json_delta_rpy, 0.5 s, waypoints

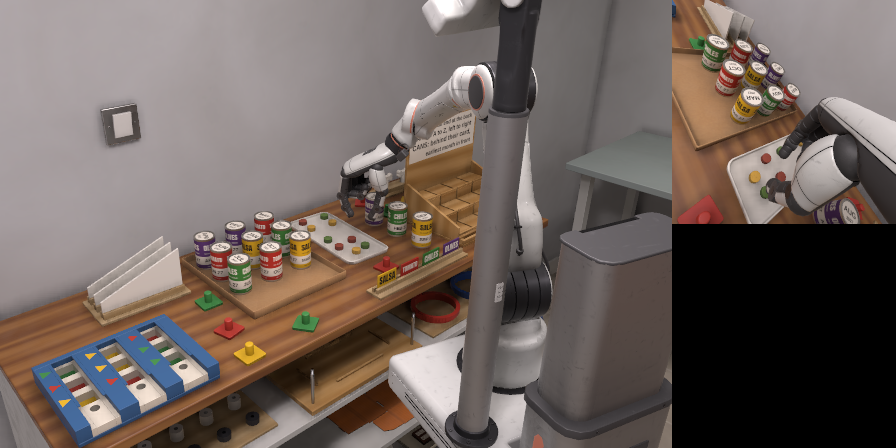R 626 22 125, 1 1 -100, 68 73 1, 20, tips 22 37 176, 22 95 177, 9 62 104, -14 57 93, -31 56 84. Base. Camera -713 709 820, 82 -38 -44, -42 -91 0

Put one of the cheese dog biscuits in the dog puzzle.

{"arm": {"position": {"x": 9.2, "y": 8.4, "z": -84.1}, "rotation": {"roll": 0.5, "pitch": -0.9, "yaw": 17.4}, "grip": 0.19, "thumb": {"thumb_x": -0.6, "thumb_y": -4.6, "thumb_z": 0.7}, "index": {"index_x": -0.7, "index_y": 4.4, "index_z": 0.7}, "middle": {"middle_x": -0.1, "middle_y": 0.1, "middle_z": 2.0}, "ring": {"ring_x": 0.0, "ring_y": 0.2, "ring_z": 1.4}, "little": {"little_x": 0.1, "little_y": 0.0, "little_z": 1.4}}, "base": {"forward": 0.0, "left": -0.1, "turn_left": 0.0}}
